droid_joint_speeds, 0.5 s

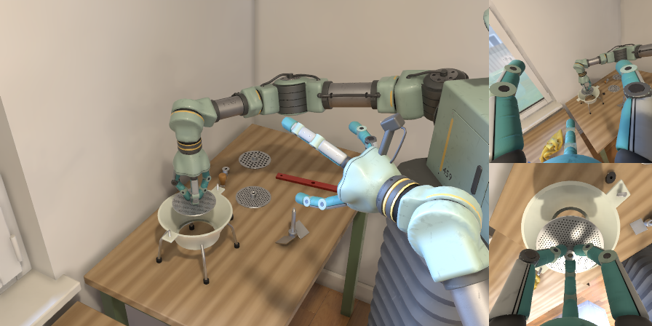R joints 75 37 -71 60 -141 112 10, 618 -337 206, 0 0 -100, -90 43 0, 13, tips 0 -15 145, 12 7 146, -13 7 146. L joints 64 55 -27 134 -102 52 -80, 431 101 607, 43 -90 -7, -88 -44 17, 142, tips 0 82 147, 71 -41 147, -71 -41 147. Torso joints 488. Base. Camera 642 762 1050, -12 -82 -56, -99 15 -1

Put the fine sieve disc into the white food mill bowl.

[-0.12, -0.06, 0.01, -0.12, 0.00, -0.14, 0.00, 1.00, 0.000, 0.000, 0.000, 0.000, 0.000, 0.000, 0.000, 0.000, 0.000, 0.00, 0.00, 0.00, 0.00, 0.00, 0.00, 0.00, 0.00, 0.000, 0.000, 0.000, 0.000, 0.000, 0.000, 0.000, 0.000, 0.000, 0.000, 0.000, 0.000, 0.000]
